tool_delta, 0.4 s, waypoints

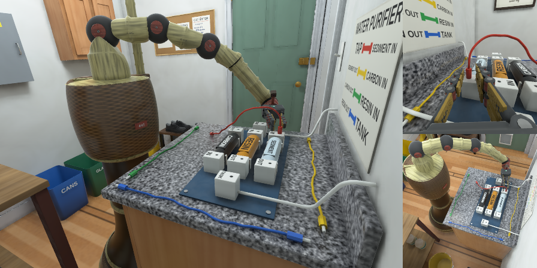R 283 269 762, -18 7 -98, -98 -3 18, 28. Base. Camera 357, -2 36 93, 100 6 0

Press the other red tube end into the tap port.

R521556467500478501500 B500499500
